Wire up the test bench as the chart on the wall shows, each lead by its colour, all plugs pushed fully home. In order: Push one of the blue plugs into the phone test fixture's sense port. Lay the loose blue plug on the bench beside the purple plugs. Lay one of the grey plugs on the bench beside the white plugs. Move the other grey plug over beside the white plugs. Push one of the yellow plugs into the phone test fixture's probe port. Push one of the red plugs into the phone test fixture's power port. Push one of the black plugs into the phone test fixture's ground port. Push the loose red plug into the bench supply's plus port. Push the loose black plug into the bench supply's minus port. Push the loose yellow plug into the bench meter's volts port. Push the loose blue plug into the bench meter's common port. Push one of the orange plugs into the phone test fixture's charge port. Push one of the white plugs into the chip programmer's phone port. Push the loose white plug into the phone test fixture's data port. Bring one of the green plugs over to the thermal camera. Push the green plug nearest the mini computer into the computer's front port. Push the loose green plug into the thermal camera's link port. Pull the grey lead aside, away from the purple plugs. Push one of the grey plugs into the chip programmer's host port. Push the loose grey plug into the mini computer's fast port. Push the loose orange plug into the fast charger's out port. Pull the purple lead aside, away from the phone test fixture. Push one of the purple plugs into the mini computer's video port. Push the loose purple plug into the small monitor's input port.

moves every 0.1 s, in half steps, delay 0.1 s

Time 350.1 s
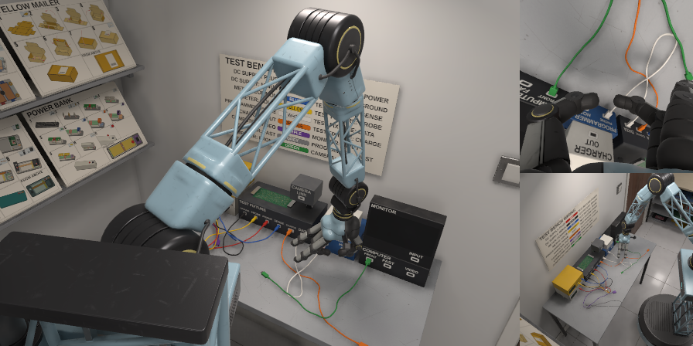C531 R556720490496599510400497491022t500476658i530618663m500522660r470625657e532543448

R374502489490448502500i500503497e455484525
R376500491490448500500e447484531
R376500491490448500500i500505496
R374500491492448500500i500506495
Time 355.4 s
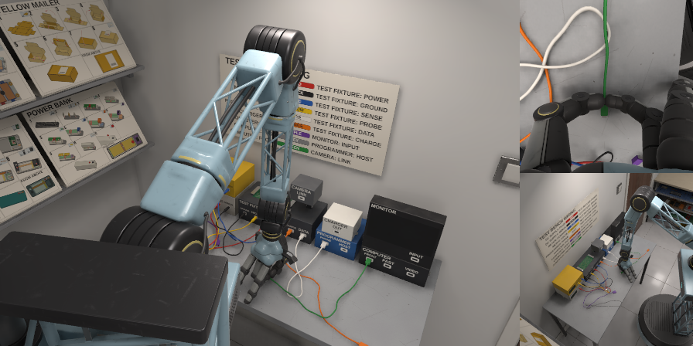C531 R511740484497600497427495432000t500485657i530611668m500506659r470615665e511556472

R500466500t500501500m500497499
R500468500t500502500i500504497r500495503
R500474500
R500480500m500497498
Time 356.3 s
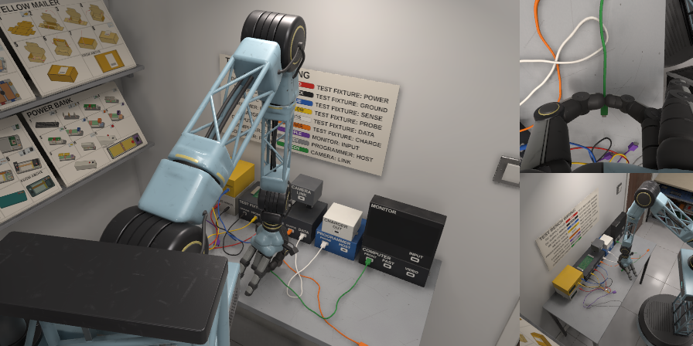C531 R511733484496600497427495432000t500486658i530610669m500506660r470608669e510549468

hold
Rt500503499i500505496m500495498
Rt500504498i500503498m500492496r500497502
Rt500506497i500501499m500490494r500494504
Ri500499500r500492505
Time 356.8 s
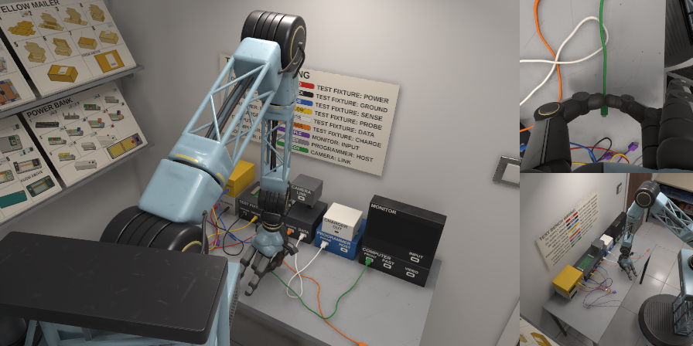C531 R511733484496600497427495432000t500486658i530611668m500506660r470605671e510549468

Ri500498501r500493504
Ri500494504
Ri500508494r500509495
Ri500511492r500512493
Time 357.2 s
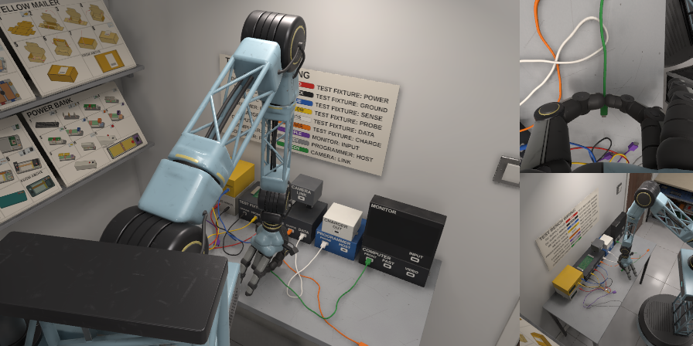C531 R511733484496600497427495432000t500486658i530611668m500506660r470604672e510549468

Ri500510493r500512493
Ri500509492r500512492
Ri500506495r500511492
hold
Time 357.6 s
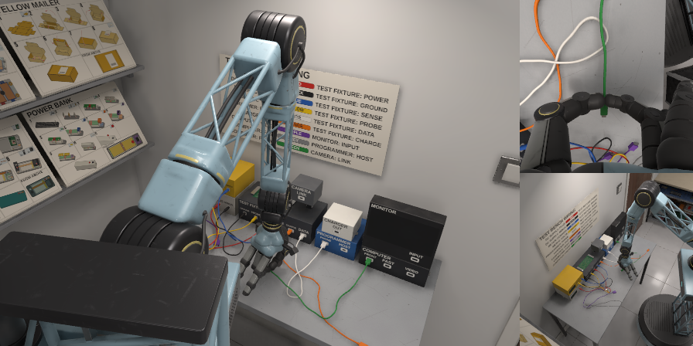C531 R511733484496600497427495432000t500486658i530620661m500506660r470617664e510549468

Rr500505495
Ri500504496r500504496
hold
hold
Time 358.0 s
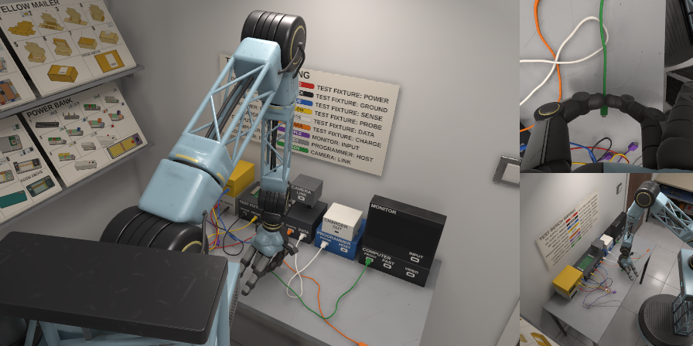C531 R511733484496600497427495432000t500486658i530623659m500506660r470619662e510549468

R506468504500516500500
R514436510502534500500
R522406519502550498500
R523396525502562498500
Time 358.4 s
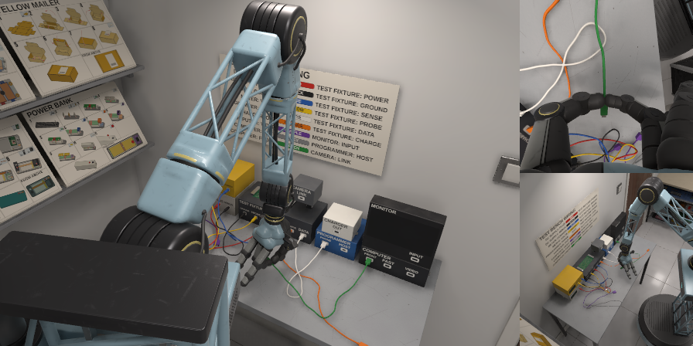C531 R514722486497600498414496449000t500486658i530622659m500506660r470619662e508540462

R525398537502566500500
R525408543502568500500
R527420549500568500500
R526428557500568498500e442466490
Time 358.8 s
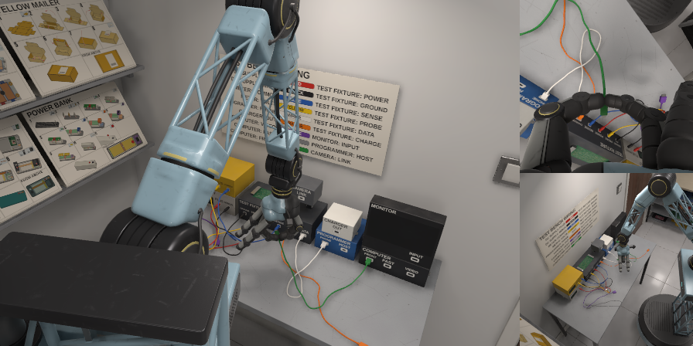C531 R519703495497600501400497495000t500486658i530622659m500506660r470619662e501527453

R532436571502566498500e442482504
R542448583504560496500
R548478589502544496500
R546508583502526496500
